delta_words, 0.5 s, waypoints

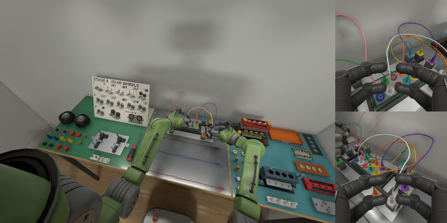R 275 656 453, -38 50 78, 90 -2 44, 13, tips 18 -15 131, 18 14 130, -18 14 130, -18 -14 131. L 109 642 526, 60 47 64, 73 0 -69, 12, tips 18 14 131, 18 -14 131, -18 -15 131, -18 14 131. Base. Camera 1631, 0 75 66, 100 0 0

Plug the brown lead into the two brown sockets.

R right 1 up 25 near 12 tipnear 7 ccw 9 tipright 12 close 1t500501500i500500500m500501500r500500500 L left 33 up 39 near 40 tipnear 2 cw 10 tipleft 13 close 1t500500500i500500500m500499500r500500500
